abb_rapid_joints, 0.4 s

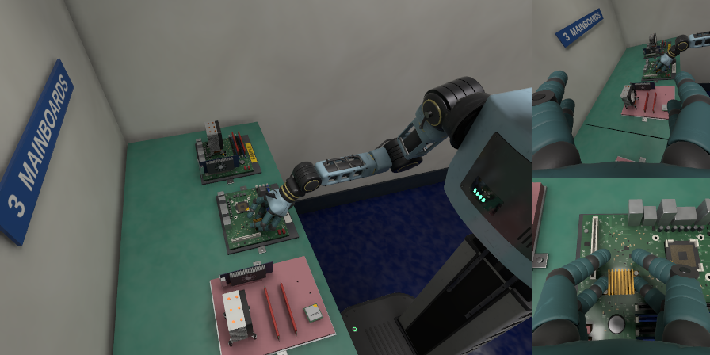R joints -15 24 5 108 21 -50 95, 494 -350 32, 70 -2 -72, -2 -100 1, 21, tips 19 -19 131, 19 19 131, -19 20 132, -19 -21 132. L joints 11 33 27 123 -73 86 -147, 425 224 418, 38 -91 -18, -88 -30 -36, 112, tips 19 66 131, 19 -66 131, -19 -66 131, -19 66 131. Torso joints 790. Base. Camera 611 205 813, -18 -67 -72, -96 27 -1
T_ROB_R: MoveAbsJ [-14.6,23.8,5.1,107.6,20.6,-49.5,94.7], vmax, fine, tool0;
T_ROB_R: g_MoveTo 21.2;
T_ROB_R: Set_thumb [18.6,-18.8,131.1];
T_ROB_R: Set_index [18.6,18.6,130.8];
T_ROB_R: Set_middle [-18.6,19.7,131.7];
T_ROB_R: Set_ring [-18.6,-20.7,131.9];
T_ROB_L: MoveAbsJ [10.6,33.1,27.2,122.7,-72.7,86.1,-146.7], vmax, fine, tool0;
T_ROB_L: g_MoveTo 111.7;
T_ROB_L: Set_thumb [18.6,66.1,131.0];
T_ROB_L: Set_index [18.6,-66.1,131.0];
T_ROB_L: Set_middle [-18.6,-66.2,131.0];
T_ROB_L: Set_ring [-18.6,66.1,131.0];
Set_torso [789.9];
Set_base [0.0,0.0,0.0];

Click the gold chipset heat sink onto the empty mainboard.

T_ROB_R: MoveAbsJ [-14.2,24.1,5.2,108.3,21.3,-51.2,94.9], vmax, fine, tool0;
T_ROB_R: Set_thumb [18.6,-18.9,131.1];
T_ROB_R: Set_index [18.6,18.7,130.8];
T_ROB_R: Set_middle [-18.6,-3.3,122.7];
T_ROB_R: Set_ring [-18.6,1.7,123.8];
T_ROB_L: MoveAbsJ [10.4,33.0,27.4,122.9,-72.6,86.2,-146.7], vmax, fine, tool0;
Set_base [-0.1,0.0,0.0];
